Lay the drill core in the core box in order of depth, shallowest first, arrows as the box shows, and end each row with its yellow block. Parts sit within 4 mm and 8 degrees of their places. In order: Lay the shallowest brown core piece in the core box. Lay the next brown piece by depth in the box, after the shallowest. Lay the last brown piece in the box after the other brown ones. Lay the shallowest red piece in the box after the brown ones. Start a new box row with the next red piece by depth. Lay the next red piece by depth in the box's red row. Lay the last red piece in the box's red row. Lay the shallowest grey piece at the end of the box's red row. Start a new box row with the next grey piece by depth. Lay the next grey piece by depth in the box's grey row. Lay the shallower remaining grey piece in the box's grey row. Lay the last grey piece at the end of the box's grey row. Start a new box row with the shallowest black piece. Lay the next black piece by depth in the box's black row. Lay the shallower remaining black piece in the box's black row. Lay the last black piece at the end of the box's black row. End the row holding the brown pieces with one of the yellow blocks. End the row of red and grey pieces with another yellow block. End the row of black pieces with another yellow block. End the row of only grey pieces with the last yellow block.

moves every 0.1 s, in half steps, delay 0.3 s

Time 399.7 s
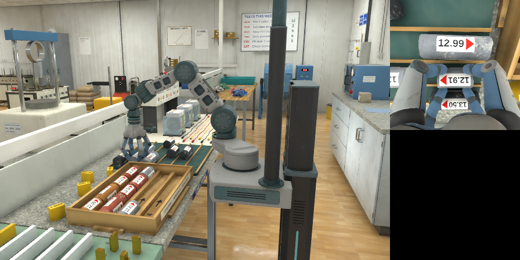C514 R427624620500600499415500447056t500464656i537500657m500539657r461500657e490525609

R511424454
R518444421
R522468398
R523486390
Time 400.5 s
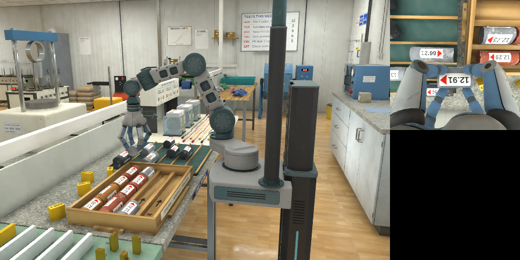C514 R431606598500600500415500447054t500464656i536500657m500538657r462500657e499516599

R524498389e499502467
R524498389
R524498392500502500500
R521498389
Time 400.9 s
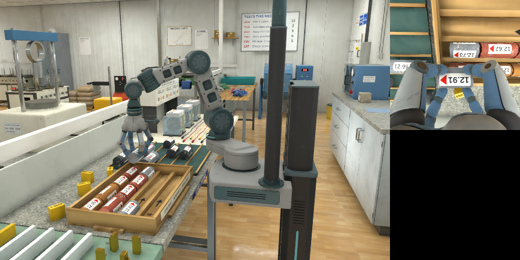C514 R436606574500600500415500447054t500464656i536500657m500538657r462500657e501514591

R522498388
R525498387
R525498390
R523500390
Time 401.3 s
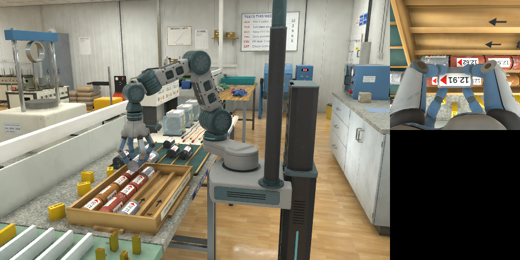C514 R441606550500600500414500448054t500464656i536500657m500538657r462500657e500514583

R523502393
R522508400
R517518425
R511524454
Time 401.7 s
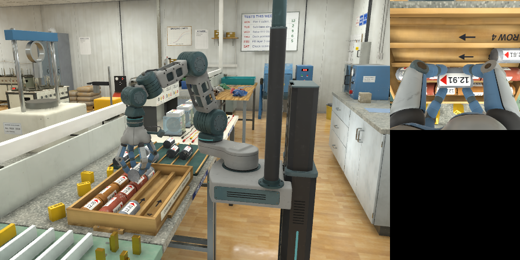C514 R446606526500600500414500448054t500464656i536500657m500538657r462500657e496515572

R505516478
Rt500524490m499461480
Rm499461480
Rm499461480
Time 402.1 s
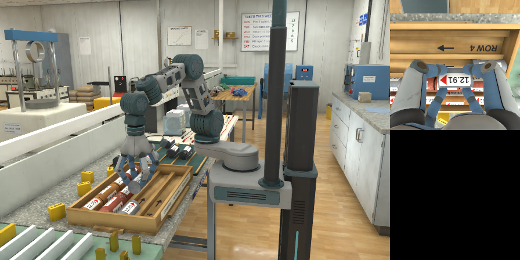C514 R449609510500600501414500448054t500464656i536500657m500538657r462500657e492518561

Rm499461480
Rm499461480
R500508500m499461480
R498526499500502500500m499461480e494514495
